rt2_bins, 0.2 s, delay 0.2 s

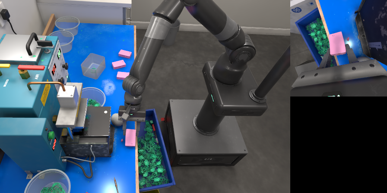R 570 346 34, 3 42 -91, 100 -6 0, 44. Camera 591 801 856, -9 -62 -78, -100 4 8

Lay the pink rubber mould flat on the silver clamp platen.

0 128 129 124 127 129 128 157
